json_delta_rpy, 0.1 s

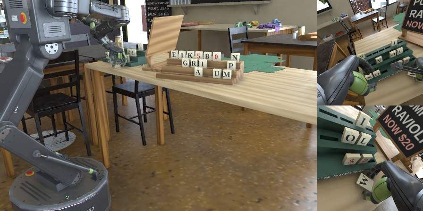R 487 -7 797, 0 -1 -100, 59 -80 1, 45, tips 15 17 124, 24 77 125, 6 77 125, -9 40 66, -21 39 60. L 525 192 949, -5 -34 -94, -99 15 0, 30, tips 15 -24 124, 23 -69 125, 6 -70 125, -10 -40 66, -21 -39 60. Base. Camera -724 -1369 1127, 72 62 -32, 64 -76 -4

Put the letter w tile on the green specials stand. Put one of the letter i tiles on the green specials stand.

{"right": {"position": {"x": 0.1, "y": -0.2, "z": -1.2}}}
